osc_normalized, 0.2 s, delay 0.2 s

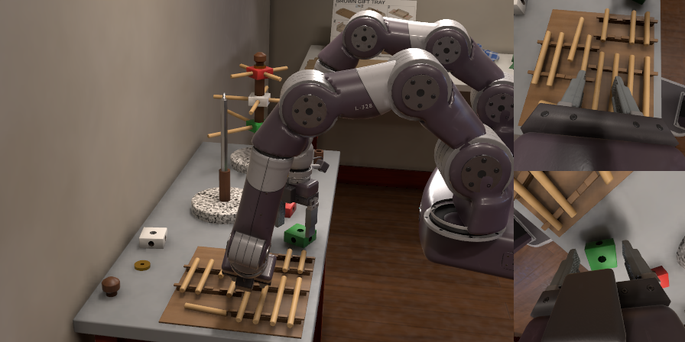R 467 -106 47, 0 0 -100, 98 -21 0, 76. L 457 170 61, 29 -65 -70, -95 -25 -16, 46. Base. Camera -26 1217 763, 38 -84 -38, -91 -41 1

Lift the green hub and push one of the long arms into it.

[0.000, -0.004, -0.087, 0.000, 0.000, 0.000, -0.62, 0.000, 0.000, 0.000, 0.000, 0.000, 0.000, 0.01, 0.000, 0.000, 0.000]
